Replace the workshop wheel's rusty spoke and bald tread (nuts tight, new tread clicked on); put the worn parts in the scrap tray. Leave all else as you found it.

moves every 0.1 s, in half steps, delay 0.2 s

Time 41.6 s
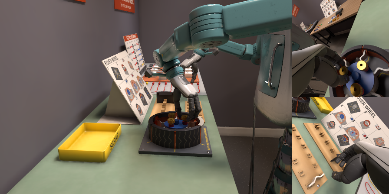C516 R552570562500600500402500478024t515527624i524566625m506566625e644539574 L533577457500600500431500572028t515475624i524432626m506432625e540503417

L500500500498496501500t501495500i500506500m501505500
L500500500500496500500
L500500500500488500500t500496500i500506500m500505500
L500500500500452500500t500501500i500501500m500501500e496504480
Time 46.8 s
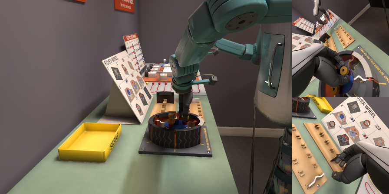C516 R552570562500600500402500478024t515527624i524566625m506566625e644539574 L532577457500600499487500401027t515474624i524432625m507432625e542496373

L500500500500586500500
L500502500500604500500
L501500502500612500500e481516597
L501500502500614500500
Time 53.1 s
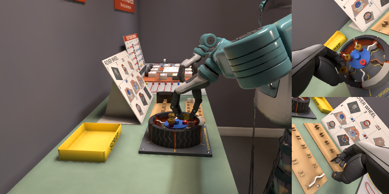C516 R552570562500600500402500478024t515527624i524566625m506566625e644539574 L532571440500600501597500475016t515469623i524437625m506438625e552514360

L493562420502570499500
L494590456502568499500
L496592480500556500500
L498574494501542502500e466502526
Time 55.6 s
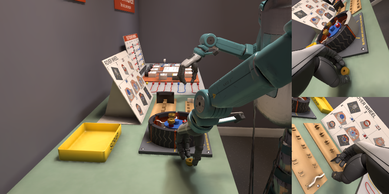C516 R552570562500600500402500478024t515527624i524566625m506566625e644539574 L531593416501600500543500410029t515475624i524431625m506431625e565502341

L500462500499544498500e508504493
L501446504499564498500e504514499
L499430509500584500500
L494428527502596499500t500501500
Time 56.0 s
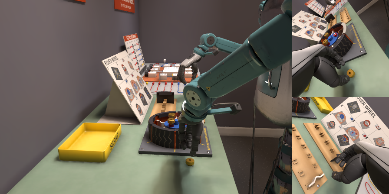C516 R552570562500600500402500478024t515527624i524566625m506566625e644539574 L530585415501600499518499402029t515475624i524431625m506431625e564497342

L488440548502600499500
L482464567499600498500e413502608
L477484579498600501500e409504636
L475494586498600501500e423508653
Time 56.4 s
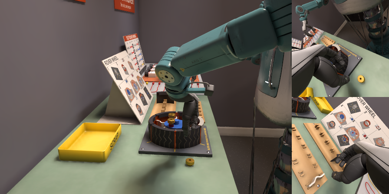C516 R552570562500600500402500478024t515527624i524566625m506566625e644539574 L529571421500600500454500411029t515475624i524431625m506431625e556498349

L477498585498600501500e439510664
L478504583498600501500e460510670
L478508581499598503500e480510672
L481518565499584503500e501514647
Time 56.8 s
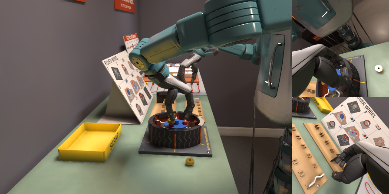C516 R552570562500600500402500478024t515527624i524566625m506566625e644539574 L524569438501600500407500464030t515476624i524431625m506431625e540500380

L487532544499564503500e513520611
L494540521499538503500e513522565
L496538508499516503500
L497524499
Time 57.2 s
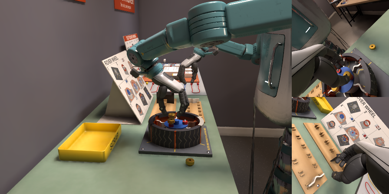C516 R552570562500600500402500478024t515527624i524566625m506566625e644539574 L521574452500600500404501527030t515476624i524431625m506431625e540504413

hold
hold
hold
hold
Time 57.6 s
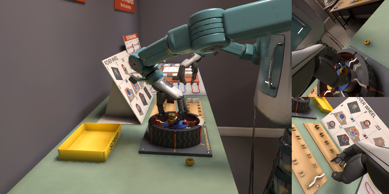C516 R552570562500600500402500478024t515527624i524566625m506566625e644539574 L520578452500600499405500531030t515476624i524431625m506431625e540506414

hold
L501500502
L499500503
hold
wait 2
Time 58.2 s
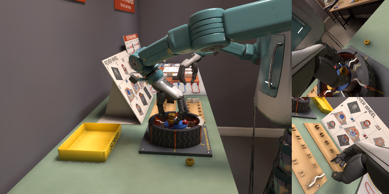C516 R552570562500600500402500478024t515527624i524566625m506566625e644539574 L520578452499600499405500531030t515476624i524431625m506431625e540506414

L500500500502498499500t500496500i500504500m500504500
L500500500502496499500t500490500i500510500m500510500
L500500500500496500500t500498500i500501500m500501500
L500500500500488500500t501492498i499503499m500503499
L500502500500452500500t502486495i498506497m500505497
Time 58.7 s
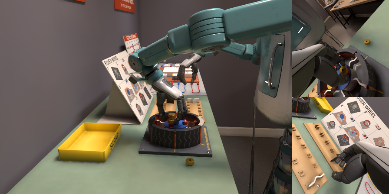C516 R552570562500600500402500478024t515527624i524566625m506566625e644539574 L520578452500600500404500529022t515472624i524435625m506435625e540506414

L499502498500414500500t502482494i498509497m500508497e490504430
L499500498500394500500
L500500500502390499500t502483495i499509498m500507498e498498389
L502500499502388499500
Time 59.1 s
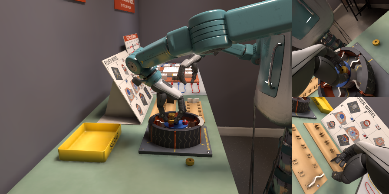C516 R552570562500600500402500478024t515527624i524566625m506566625e644539574 L520578452499600499401499487017t515468623i523436625m506436624e539506401

L502500499502388499500
L502500499502390499500e520482397
L500500500502394499500
L500500500502412499500
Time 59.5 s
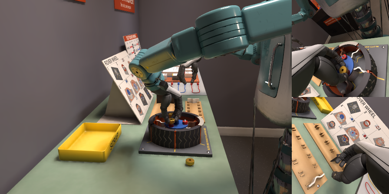C516 R552570562500600500402500478024t515527624i524566625m506566625e644539574 L520578452500600499433499425017t515469623i524437625m507437624e540506383

L501500502502432499500e504454473
L501500502500444500500
L501500502500446500500
L501500502502452499500
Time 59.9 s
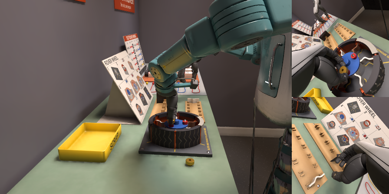C516 R552570562500600500402500478024t515527624i524566625m506566625e644539574 L520578452500600499492499400017t515469624i524437625m507437625e543498371

L503500501501458497500e497470509
L503500503501462497500e507520481
L501500502500460500500
L501500502500460500500e518568465
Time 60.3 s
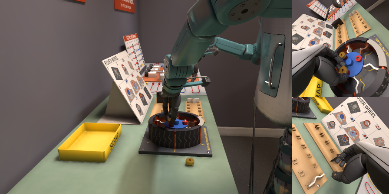C516 R552570562500600500402500478024t515527624i524566625m506566625e644539574 L520578452500600500526500403017t514469624i524437625m507437625e542487373

L501502502500450500500
L500502500500424500500
L498500501500400500500e505568517
L498500501500390500500
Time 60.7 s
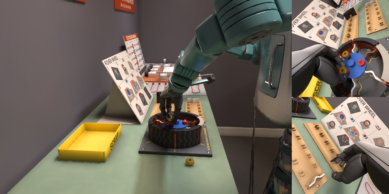C516 R552570562500600500402500478024t515527624i524566625m506566625e644539574 L521578452501600500553500415017t513469624i524437625m507437625e545499366

L498500501501388502500
L498500501499386503500e486550586
L498500501498398501500t505482494e484530589
L498500501498440501500
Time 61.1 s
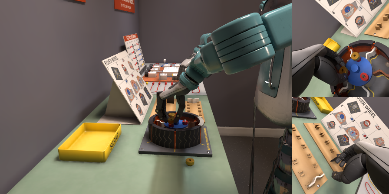C516 R552570562500600500402500478024t515527624i524566625m506566625e644539574 L521578452500600501599500483017t514469624i524437625m507437625e544514378

L498500501498478501500i499507498m499508497
hold
hold
L498500501499502498500t504484495m500506497
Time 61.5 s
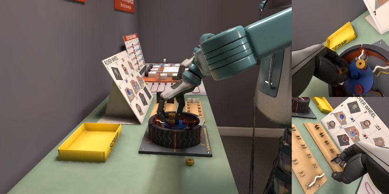C516 R552570562500600500402500478024t515527624i524566625m506566625e644539574 L521577452499600501598500520017t514469624i524437625m506437625e543516385

Lt502493498i499503499m500503499
L497500499500504500500t500501500i500499500m501500500
L498500501498512501500t500501500m500499500
L498500501497548499500t500501500i500498500m500498500
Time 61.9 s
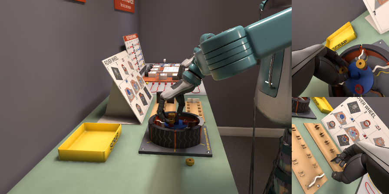C516 R552570562500600500402500478024t515527624i524566625m506566625e644539574 L521577452500600501598500518018t515470624i524437625m506437625e543516384

L497502499499586498500t500501500i500497500m500498500e507460431
L499500496499608498500t500502500m500498500
L500500494500612500500e513446429
L499500496500610500500
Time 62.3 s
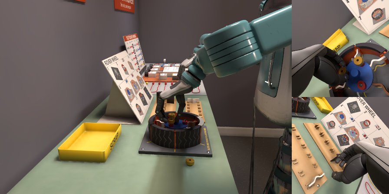C516 R552570562500600500402500478024t515527624i524566625m506566625e644539574 L520578453500600501599500485022t515472624i524435625m506435625e544512377

L499500498499604498500i500499500m500499500
L497498499502584499500t500501500m500499500e488428508
L496498499502558499500i500499500
L497498499501544497500m500499500
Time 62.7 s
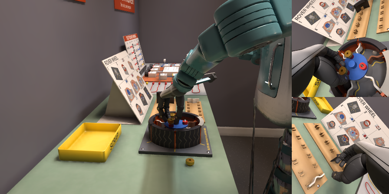C516 R552570562500600500402500478024t515527624i524566625m506566625e644539574 L521578452500600499552499415025t515473624i524433625m506433625e544496368

L497500499499540498500e488458529
L494498500501538502500
L498500501500542500500e506548486
L501500502500556500500e511584482
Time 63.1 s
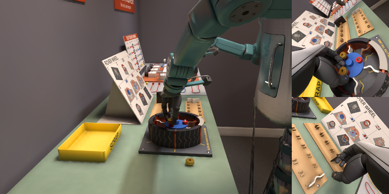C516 R552570562500600500402500478024t515527624i524566625m506566625e644539574 L520578452501600500525499403027t515474624i524432625m506432625e542487372

L502502499500568500500e510590497
L499500498500578500500
L500500500500592500500
L501500502500606500500
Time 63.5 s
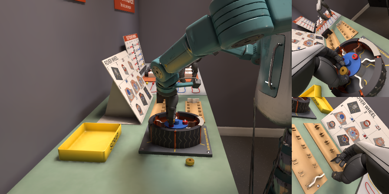C516 R552570562500600500402500478024t515527624i524566625m506566625e644539574 L520578452500600499480499402027t515474624i524432625m506432625e543504372

L501500502500612500500
L500502500498614501500
L500500500498614501500e491496623
L501500502498614501500
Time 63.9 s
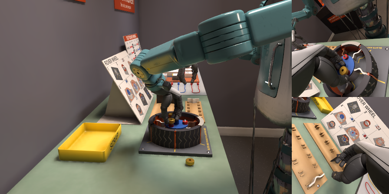C516 R552570562500600500402500478024t515527624i524566625m506566625e644539574 L520577452500600500424501434027t515474624i524432625m506432625e540508386

L498500501499614503500
L498502501497614503500e511486587
L496500499497616505500
L496498499497606503500e510496537
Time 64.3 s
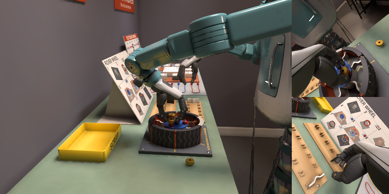C516 R552570562500600500402500478024t515527624i524566625m506566625e644539574 L521578452501600501401501511027t515474624i524432625m506432625e540508409

L497498499499564503500
L498500501499522503500
L497500499
hold
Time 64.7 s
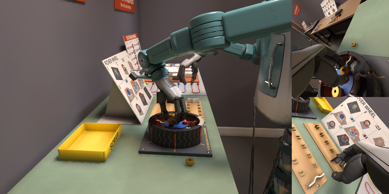C516 R552570562500600500402500478024t515527624i524566625m506566625e644539574 L521577452501600500430500571027t515474624i524432625m506432625e541507418

Li500499500
Lt501496500i500504500m500504500
L498500501500498500500
L498500501500496500500m500504500
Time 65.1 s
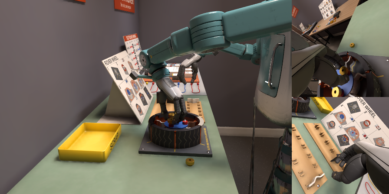C516 R552570562500600500402500478024t515527624i524566625m506566625e644539574 L520577452500600500431500572027t515474624i524432625m506432625e541507418

L500500500500494500500t500497500i500504500m500504500
L500500500500468500500t500501500i499500500m501500500
L500502500500426500500t501492498i499503499m500503498
L500502500500396500500t502484495i499506498m500507497
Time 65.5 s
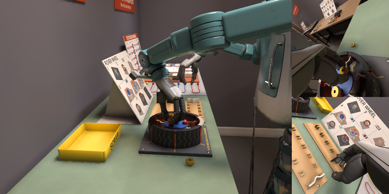C516 R552570562500600500402500478024t515527624i524566625m506566625e644539574 L520577452500600500427500569020t515471624i524436625m506436625e541507418

L499500498500388500500t502481494i499510497m499509496
L499500498500388500500e492510408
L499500498500386500500i498510497m500508497
L500500500502386499500t503483494
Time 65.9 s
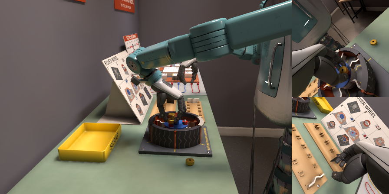C516 R552570562500600500402500478024t515527624i524566625m506566625e644539574 L520578452500600499400500503017t514468623i524437625m506437624e541511410

L500500500502388499500e516506379
L500500500502388499500
L502500499500386500500
L502500499501394502500
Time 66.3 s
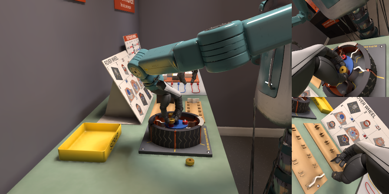C516 R552570562500600500402500478024t515527624i524566625m506566625e644539574 L520578452500600499430499429016t515468623i524437625m507437624e541513387

L500500500503410501500e521478434
L500500500502420499500
L500500500502424499500e514488466
L501500502502426499500
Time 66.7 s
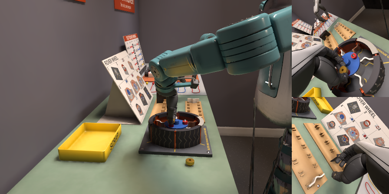C516 R552570562500600500402500478024t515527624i524566625m506566625e644539574 L520578452500600499495499400016t515468623i524437625m507437624e547510368

L501500502502426499500
L501500502500420500500
L501500502500410500500
L499500503500400500500
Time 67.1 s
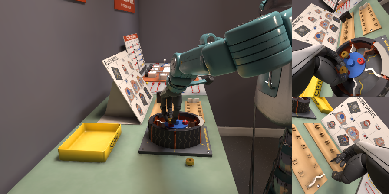C516 R552570562500600500402500478024t515527624i524566625m506566625e644539574 L521578452501600500547500412016t515469623i524437625m507437624e549510363

L498500501501392502500
L498500501501386502500e495558575
L498500501498384501500
L498498501498402501500
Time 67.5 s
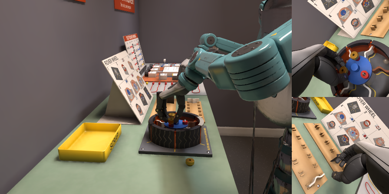C516 R552570562500600500402500478024t515527624i524566625m506566625e644539574 L521577452501600501594500465016t514469623i524437625m507437624e552522368

L498498501498444501500
Lt504481494m499507498
hold
hold
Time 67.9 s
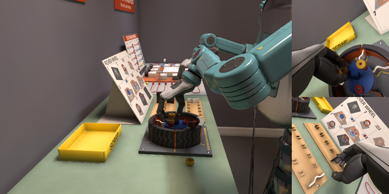C516 R552570562500600500402500478024t515527624i524566625m506566625e644539574 L521577452500600501598500520017t514469623i524438625m507438624e551531383

L498500501t503483495i499507498m500506498
L498500501497504499500t501493498i499503499m500502499
Lt500501500i500499500m500499500
L498500501500512500500t500501500i500499500
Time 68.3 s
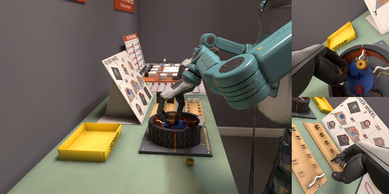C516 R552570562500600500402500478024t515527624i524566625m506566625e644539574 L521577452500600501598500520017t514469624i524438625m506438625e551531383

L498500501500550500500t500501500i500498500m500498500e496474455
L499500498497590499500t500501500i500497500m500497500
L501502496497608499500t500501500
L501502496500612500500e507442422
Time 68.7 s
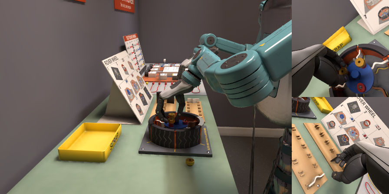C516 R552570562500600500402500478024t515527624i524566625m506566625e644539574 L520577453500600501600500495022t514473624i524436625m506436625e550529379

L501500497501608497500
L500500500501600497500i500499500m500499500e490430468
L500500500501590497500t501501500m500498500
L497498499502578499500i500498500
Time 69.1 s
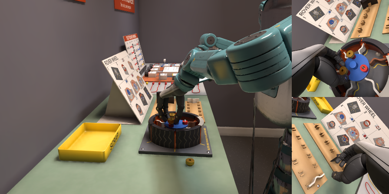C516 R552570562500600500402500478024t515527624i524566625m506566625e644539574 L521578452501600499567499426024t514473624i524434625m506434625e551517364

L495500497502572499500
L496500499500572500500
L498500501500574500500
L501498502500578500500e493540538
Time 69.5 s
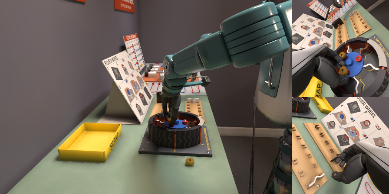C516 R552570562500600500402500478024t515527624i524566625m506566625e644539574 L520578452500600500517500401027t515474624i524432625m506432625e548506364

L501500502499588498500
L500502500499600498500
L501500502500610500500
L501500502500614500500
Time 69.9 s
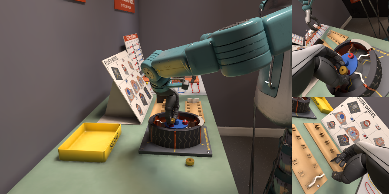C516 R552570562500600500402500478024t515527624i524566625m506566625e644539574 L520577452500600499458500409027t515474624i524432625m506432625e545512372

L500498500498614501500
L500500500498614501500e488476619
L500500500499614503500
L498498501497614503500
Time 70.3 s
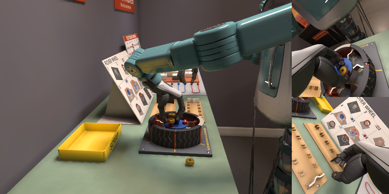C516 R552570562500600500402500478024t515527624i524566625m506566625e644539574 L520577452501600501405501468027t515474624i524432625m506432625e541513394

L497500499497614503500e509482579
L497500499497614503500
L497500499497590503500
L498500501498546501500
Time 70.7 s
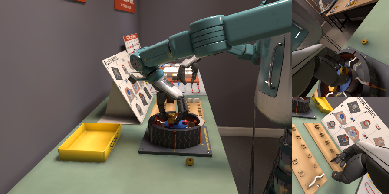C516 R552570562500600500402500478024t515527624i524566625m506566625e644539574 L520577452501600501412500548027t515474624i524432625m506432625e541509414

hold
hold
hold
L500500500501498502500t500498500i500501500m500502500
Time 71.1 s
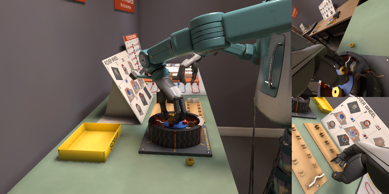C516 R552570562500600500402500478024t515527624i524566625m506566625e644539574 L520577452500600500431500572027t515474624i524432625m506432625e541507418

L500500500501496502500t500496500i500507500m500504500
Li500509500m500504500
L500500500500488500500t500496500i500504500m500504500
L500500500500450500500i500498500m500504500
L500500500500412500500t500501500i500501500m501500500
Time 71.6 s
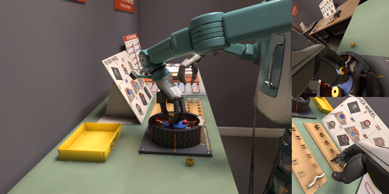C516 R552570562500600500402500478024t515527624i524566625m506566625e644539574 L520577452500600500430500571021t515471624i524436625m506435625e541507418

L499500498500392500500t501494498i499506498m500503498
L499500498500386500500t502486496i498511497m500506497
L499500498500386500500t503480493i498512496m499509496e495512405
L498500501500388500500t503481494
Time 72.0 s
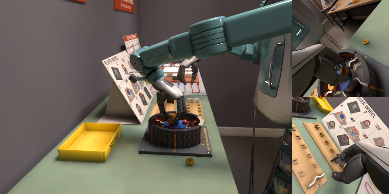C516 R552570562500600500402500478024t515527624i524566625m506566625e644539574 L520577452499600499403499525020t514471624i524436625m507436625e541510412

L500500500502388499500e509508384
L500500500502386499500
L499500498502386499500
L500500500503388501500e528494398
